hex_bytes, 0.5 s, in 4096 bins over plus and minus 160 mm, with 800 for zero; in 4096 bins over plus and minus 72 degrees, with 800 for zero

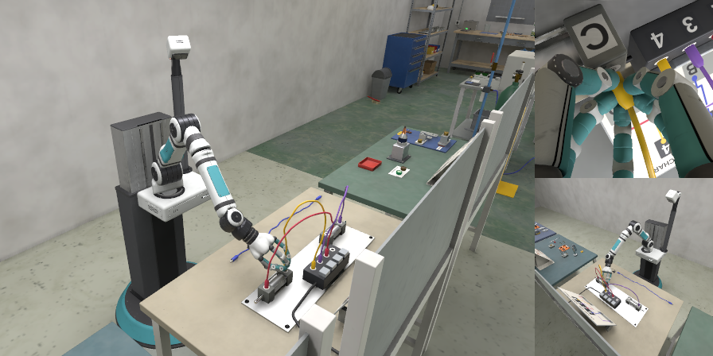R 94 922 1101, 77 61 -17, 60 -79 -12, 16, tips 0 -21 143, 12 -4 146, 10 10 145, -9 11 144, -12 -4 146. Base. Camera 1009, 2 46 89, 100 -3 0

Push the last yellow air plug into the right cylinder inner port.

7F88158389C58037F5FFC800800800800800800800800800800800800800800800800800800
